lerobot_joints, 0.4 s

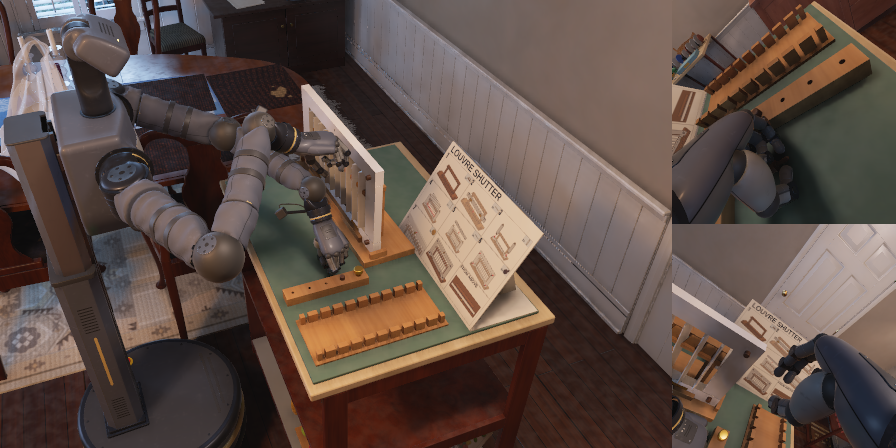R joints 98 72 -73 129 59 -78 60, 515 -283 358, 34 -1 -94, 94 -5 34, 23, tips 15 28 125, 24 66 126, 6 66 126, -10 40 66, -21 39 59. L joints 68 -15 -91 46 89 -45 -30, 512 -245 7, 0 0 -100, -10 100 0, 8, tips 17 -31 107, 18 -64 108, 6 -43 74, -10 -40 66, -21 -39 60. Torso joints 733. Base. Camera 47 -1435 1191, 30 72 -63, 92 -39 -1
{"right_j1.pos": 98.4, "right_j2.pos": 72.4, "right_j3.pos": -72.8, "right_j4.pos": 128.9, "right_j5.pos": 59.0, "right_j6.pos": -78.4, "right_j7.pos": 60.0, "right_grip.pos": 24, "right_thumb_x.pos": 15.0, "right_thumb_y.pos": 27.9, "right_thumb_z.pos": 124.7, "right_index_x.pos": 23.6, "right_index_y.pos": 65.9, "right_index_z.pos": 125.6, "right_middle_x.pos": 6.1, "right_middle_y.pos": 65.6, "right_middle_z.pos": 125.5, "right_ring_x.pos": -10.0, "right_ring_y.pos": 40.0, "right_ring_z.pos": 65.9, "right_little_x.pos": -21.4, "right_little_y.pos": 38.7, "right_little_z.pos": 59.2, "left_j1.pos": 68.3, "left_j2.pos": -14.7, "left_j3.pos": -90.8, "left_j4.pos": 46.3, "left_j5.pos": 89.2, "left_j6.pos": -45.5, "left_j7.pos": -30.2, "left_grip.pos": 8, "left_thumb_x.pos": 17.4, "left_thumb_y.pos": -30.8, "left_thumb_z.pos": 106.5, "left_index_x.pos": 18.0, "left_index_y.pos": -63.6, "left_index_z.pos": 108.0, "left_middle_x.pos": 6.3, "left_middle_y.pos": -43.4, "left_middle_z.pos": 74.2, "left_ring_x.pos": -9.8, "left_ring_y.pos": -40.1, "left_ring_z.pos": 66.4, "left_little_x.pos": -21.3, "left_little_y.pos": -39.1, "left_little_z.pos": 59.6, "t1.pos": 732.7, "forward.pos": 0.0, "left.pos": 0.0, "turn_left.pos": 0.0}

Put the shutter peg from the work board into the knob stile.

{"right_j1.pos": 98.4, "right_j2.pos": 72.4, "right_j3.pos": -72.8, "right_j4.pos": 128.9, "right_j5.pos": 59.0, "right_j6.pos": -78.4, "right_j7.pos": 60.0, "right_grip.pos": 24, "right_thumb_x.pos": 15.1, "right_thumb_y.pos": 27.9, "right_thumb_z.pos": 124.7, "right_index_x.pos": 23.6, "right_index_y.pos": 66.0, "right_index_z.pos": 125.6, "right_middle_x.pos": 6.0, "right_middle_y.pos": 65.5, "right_middle_z.pos": 125.6, "right_ring_x.pos": -10.1, "right_ring_y.pos": 40.0, "right_ring_z.pos": 65.6, "right_little_x.pos": -20.6, "right_little_y.pos": 38.8, "right_little_z.pos": 58.9, "left_j1.pos": 68.3, "left_j2.pos": -14.7, "left_j3.pos": -90.9, "left_j4.pos": 46.3, "left_j5.pos": 89.2, "left_j6.pos": -45.4, "left_j7.pos": -30.1, "left_grip.pos": 0, "left_thumb_x.pos": 17.4, "left_thumb_y.pos": -35.8, "left_thumb_z.pos": 106.6, "left_index_x.pos": 18.0, "left_index_y.pos": -58.6, "left_index_z.pos": 108.0, "left_middle_x.pos": 5.4, "left_middle_y.pos": -43.4, "left_middle_z.pos": 74.4, "left_ring_x.pos": -9.9, "left_ring_y.pos": -40.1, "left_ring_z.pos": 66.9, "left_little_x.pos": -20.7, "left_little_y.pos": -39.1, "left_little_z.pos": 60.0, "t1.pos": 732.7, "forward.pos": -0.1, "left.pos": 0.0, "turn_left.pos": 0.0}
